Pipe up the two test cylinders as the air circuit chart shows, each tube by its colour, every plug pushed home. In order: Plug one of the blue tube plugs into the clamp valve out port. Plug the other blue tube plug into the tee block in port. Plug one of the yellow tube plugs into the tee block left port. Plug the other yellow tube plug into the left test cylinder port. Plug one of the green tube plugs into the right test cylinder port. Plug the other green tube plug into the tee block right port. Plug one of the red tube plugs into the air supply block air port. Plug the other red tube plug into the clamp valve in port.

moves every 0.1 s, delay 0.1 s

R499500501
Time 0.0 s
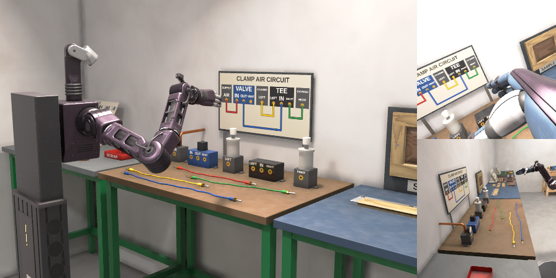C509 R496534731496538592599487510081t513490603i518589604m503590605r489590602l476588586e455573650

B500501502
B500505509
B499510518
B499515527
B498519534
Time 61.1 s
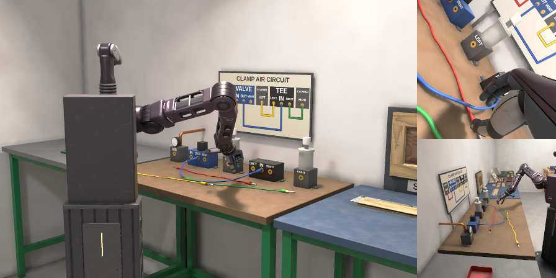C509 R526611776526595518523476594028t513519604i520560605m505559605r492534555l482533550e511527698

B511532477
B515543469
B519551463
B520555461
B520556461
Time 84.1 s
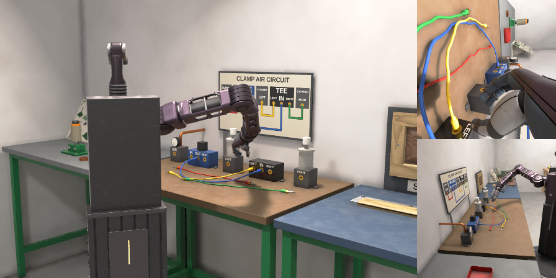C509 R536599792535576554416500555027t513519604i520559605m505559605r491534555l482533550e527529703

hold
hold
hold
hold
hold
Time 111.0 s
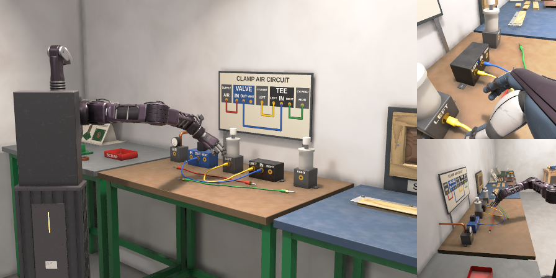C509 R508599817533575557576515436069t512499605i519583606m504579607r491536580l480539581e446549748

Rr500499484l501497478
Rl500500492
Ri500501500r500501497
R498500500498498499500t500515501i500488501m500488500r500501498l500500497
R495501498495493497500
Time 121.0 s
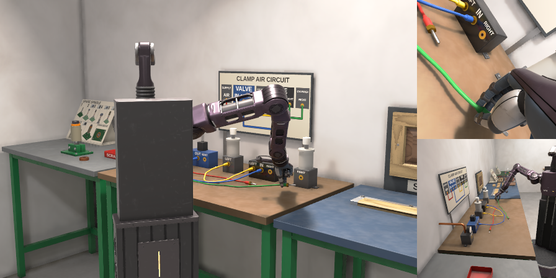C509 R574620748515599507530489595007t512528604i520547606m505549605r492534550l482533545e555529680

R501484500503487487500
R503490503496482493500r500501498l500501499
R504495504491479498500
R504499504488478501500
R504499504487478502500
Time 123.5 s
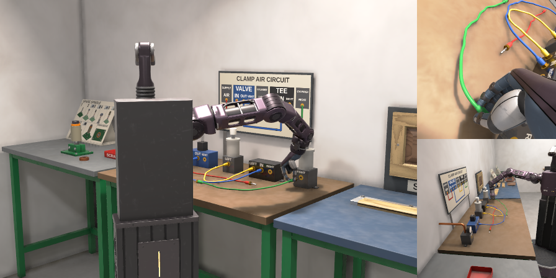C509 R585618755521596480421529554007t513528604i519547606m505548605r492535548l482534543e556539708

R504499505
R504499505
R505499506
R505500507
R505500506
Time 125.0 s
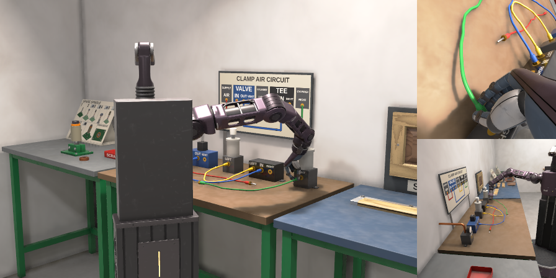C509 R590619761535594501420529553007t516529604i520548606m506549606r491535547l482535543e556539708

R499501498516494489500
R498501498517494489500
R499502498517495489500
R499502499515495490500
R499501500509497494500
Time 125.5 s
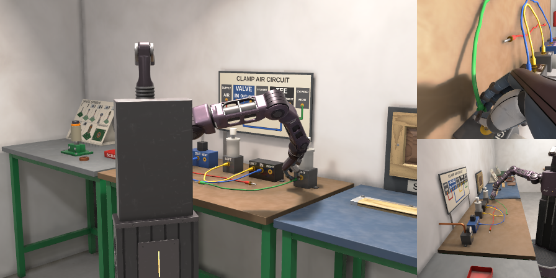C509 R590619760550580533420529553006t515529604i520547606m506549606r491535547l482535543e557535694

hold
hold
R501500502t502529486i497484493m498485492r500501500
R502500502t505542471i495476487m497477485
R505500504t507548461i492473484m496473481
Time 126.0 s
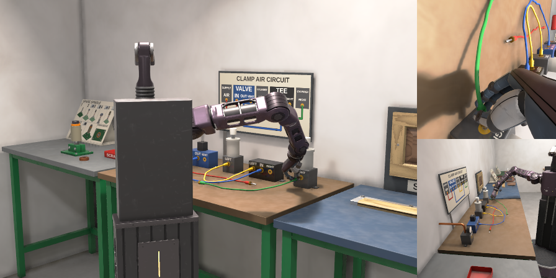C509 R590619760552577537420529553004t516530604i523545605m507548606r491536547l482535543e557536690

R507500505t506548460m496473481
R509500507i492473483
R510500509i492472482m498472480r500500499
R510500509
R511500509
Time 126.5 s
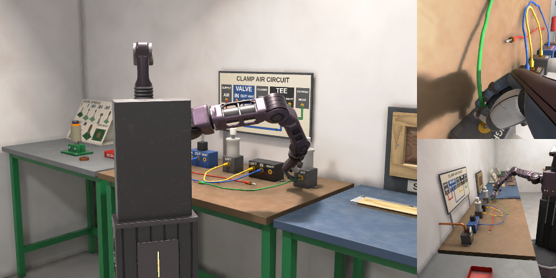C509 R590619760551577538419528551002t518533603i521546605m505549605r491536547l482535543e558538691

hold
hold
R507499506
R507495508t500537466i493477485m498472481
R506493509t497533469
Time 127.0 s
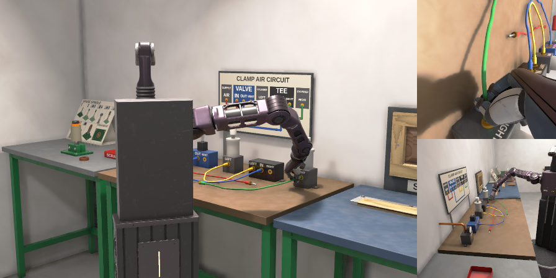C509 R593621763551577538419529551000t526545598i519541603m505547604r491536547l482535543e558539693

R505492510
R505493509t496531472
hold
hold
R503493505t496526478i495480488m497477484r500500501
R501492503t492510494i498494496m499490493r500498502l501499502
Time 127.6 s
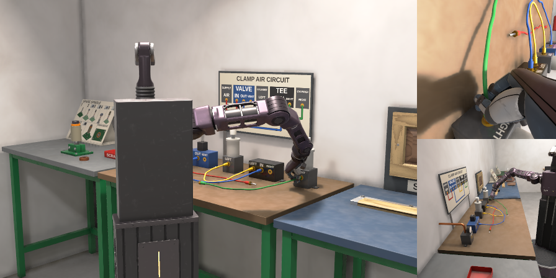C509 R593621763551577538419529550000t528547597i519541603m506547605r491536547l482535543e558540694

R500492502t488484506i500511501m500506499r500499504l501498505
R499493501t486473508i501517502m500512500r500499507l500499504
R498493500t484470507i501518502m499512501
R495495498t486477503i501509501m499509501l500500501
R493492496t495494500i500502500m499502500l500500501
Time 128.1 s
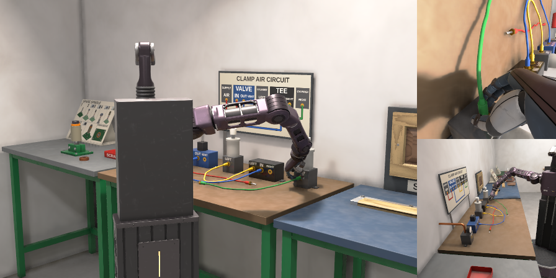C509 R593619763552576538420529553027t514520605i520559605m506559605r492534554l482534547e558538693

R489485493t500502500r500500501l500500501
R484477489t502505500m500498500l500500501
R480472487t502503500l500500501
R479472487
R481474487
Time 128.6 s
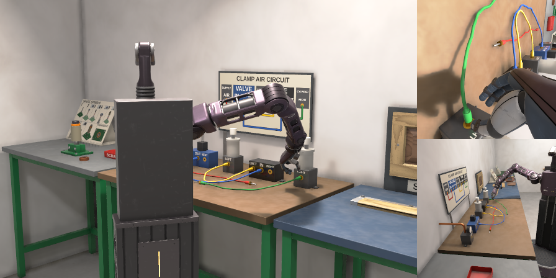C509 R586608758553576537420529553028t512519605i520559605m505559605r492534555l482533549e555528686

R485479490
R488484493
R493492497
R497497500
hold
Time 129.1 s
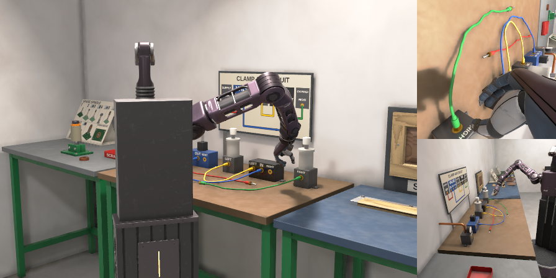C509 R580600754553576537420529553027t513519605i520559605m505559605r492534556l482533549e551519680

hold
hold
Rt500497500i500504501m500502500r500499501
Rt500488501i500514502m500509501r500497510l501498505
Rt500478500i499521500m499520501r498510534l501499522
Rt500475498i498522498m498525500r498535544l498519539
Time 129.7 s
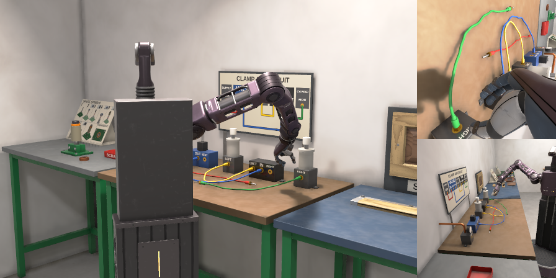C509 R580600754552576538420529553043t512512606i520569607m505565606r492531563l482532553e551519680

Rt500482498i498516497m498521499r497557532l492549532
Rr500542512l493553512
Rr501523499
Rr500509498l500513495
Rr500505499l501504498
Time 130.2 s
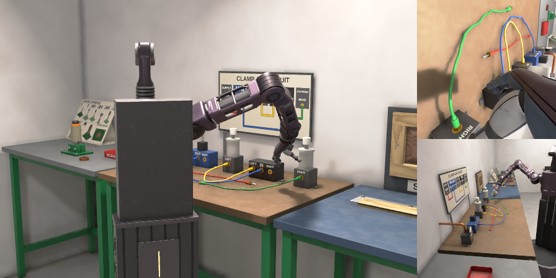C509 R580600754552576538420529553081t512490603i518589604m503590606r490587603l475585587e551519680

Rl501502499
hold
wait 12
R496501498501505503500t500505501i500496501m500496500r500496500l500498501
R492502496503511506500t500516501i500485501m500488500r500488500l500491504
R488502494505517509500i500485501r500488500l500492504
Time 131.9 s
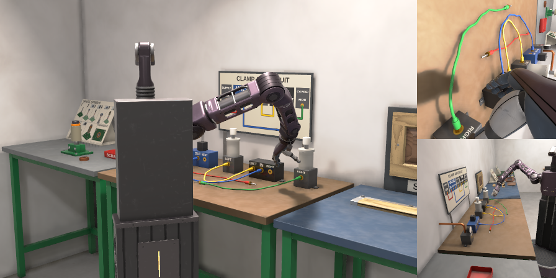C509 R579600753552578536422526557081t512493604i518586605m503587606r490587602l477586587e550519680

R486504492506521511500t500512500i500489500m500489500r500488500
R485505491507523513500t500511500i500489500m500489500r500488500l500489503
R484506491507524514500t500513500i500489500m500488500r500488500l500483502
R484506490507525514500t500508500i500489500m500488500r500488500l500485501
R484507490507525514500i500494500r500495500l500495500
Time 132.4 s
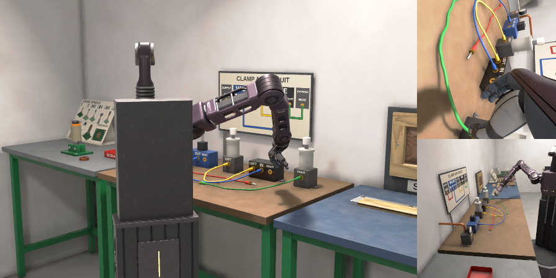C509 R572603748546585525449502586038t512515605i518564606m503568606r490567602l476566592e549520672

R484508491508525514500t500503500i500496500m500494500r500495500l500497500
R484509491508525514500t500503500m500496500
R484509490507525514500t501513497i500492498m500496498e498520480
R484509490507524514500t500501500i500499500m500499500e498520483
R485509491507523513500i500502500e497524482
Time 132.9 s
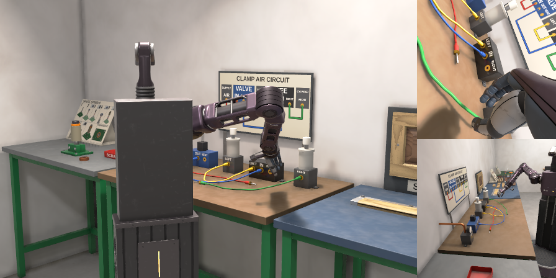C509 R564608742532593519496481598020t513524603i518555605m503558605r490560602l476561592e548529659

R487509493506520511500e497525483
R489508494504516509500e497521487
R492505496503512507500
R495502498
R497501500500502501500
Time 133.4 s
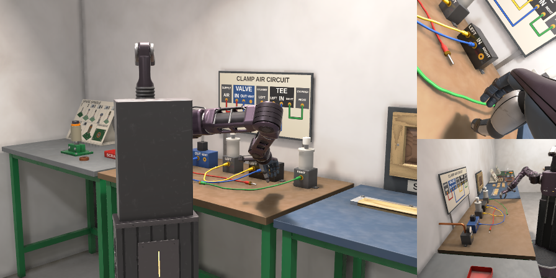C509 R558612738522596520530474592027t512519605i518559605m503559606r490560602l476561592e546541651

hold
R499500501
hold
hold
B502502499
B506506497
